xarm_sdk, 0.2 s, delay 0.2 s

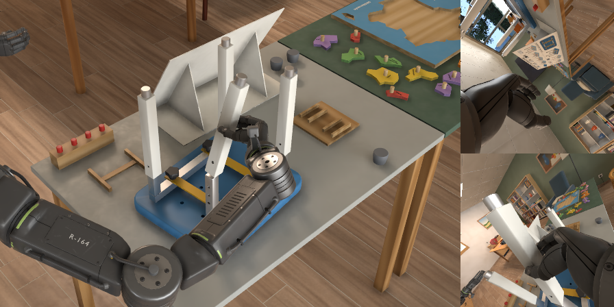R 524 -412 363, 12 98 -19, 99 -14 -9, 24, tips 13 17 105, 18 55 105, 3 54 105, -11 53 103, -23 51 92. L 690 372 239, 99 14 3, -15 99 5, 43, tips 12 -11 105, 17 -67 105, 3 -67 105, -10 -67 102, -24 -69 92. Base. Camera -378 -938 1203, 65 38 -66, 51 -86 1
right.set_servo_cartesian([523.6, -411.8, 363.4, -153.2, -77.8, 55.8])
right.set_gripper_position(258)
right.move_thumb(12.8, 17.5, 104.8)
right.move_index(17.5, 54.6, 105.5)
right.move_middle(3.1, 54.5, 104.5)
right.move_ring(-10.9, 52.9, 102.5)
right.move_little(-23.3, 51.3, 91.8)
left.set_servo_cartesian([690.1, 372.4, 239.2, 62.0, 86.7, 70.4])
left.set_gripper_position(455)
left.move_thumb(12.5, -11.2, 104.8)
left.move_index(17.1, -67.0, 105.4)
left.move_middle(3.3, -66.9, 105.5)
left.move_ring(-10.1, -67.0, 102.2)
left.move_little(-23.6, -69.5, 91.8)
base.move(0.0, 0.0, 0.0)

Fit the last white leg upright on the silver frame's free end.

right.set_servo_cartesian([521.6, -408.4, 357.9, -156.4, -78.0, 58.9])
right.set_gripper_position(98)
right.move_thumb(12.5, 32.3, 101.6)
right.move_index(17.3, 46.9, 103.5)
right.move_middle(3.2, 52.1, 103.6)
right.move_ring(-10.2, 48.8, 101.4)
right.move_little(-23.4, 52.1, 91.8)
left.set_servo_cartesian([689.9, 372.4, 239.5, 61.4, 86.7, 69.7])
left.set_gripper_position(457)
left.move_thumb(12.5, -11.3, 104.8)
left.move_index(17.1, -67.2, 105.4)
left.move_middle(3.3, -66.7, 105.4)
left.move_little(-23.7, -69.6, 91.8)
